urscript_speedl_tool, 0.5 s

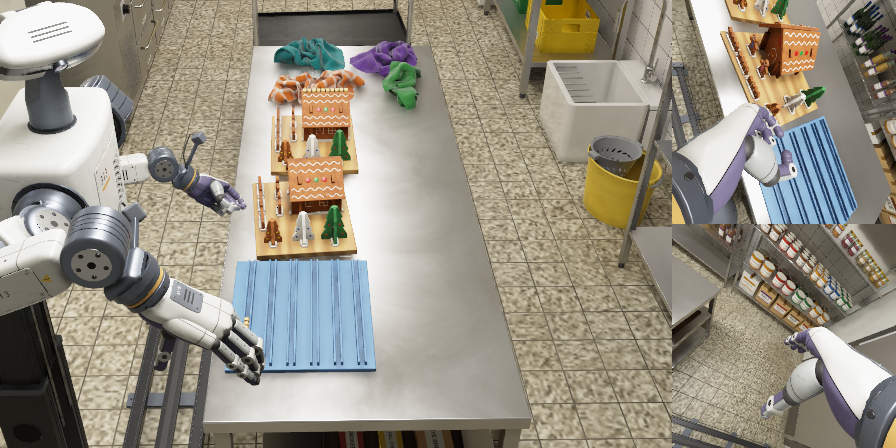R -154 759 746, 0 100 0, 100 0 1, 96, tips 15 -12 123, 21 106 124, 4 106 125, -13 107 122, -28 104 102. L -214 1168 1654, 75 44 -49, -24 -51 -83, 12, tips 17 -27 106, 18 -65 107, 6 -44 74, -10 -40 66, -22 -39 59. Base. Camera 2189, 0 59 81, 100 -1 0

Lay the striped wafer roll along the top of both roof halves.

speedl(in_tool([0.000, 0.000, 0.000, 0.00, 0.00, 0.00]), a=5) # right
rq_move(0) # right
set_thumb([0.000, 0.000, 0.000]) # right
set_index([0.000, 0.000, 0.000]) # right
set_middle([0.000, 0.000, 0.000]) # right
set_ring([0.000, 0.000, 0.000]) # right
set_little([0.000, 0.000, 0.000]) # right
speedl(in_tool([-0.031, 0.092, 0.066, -0.08, -0.45, 0.52]), a=5) # left
rq_move(224) # left
set_thumb([0.000, 0.003, 0.002]) # left
set_index([0.000, -0.007, 0.004]) # left
set_middle([0.001, 0.000, 0.003]) # left
set_ring([0.000, 0.000, 0.000]) # left
set_little([0.000, 0.000, 0.000]) # left
set_base([0.000, 0.000, 0.000])
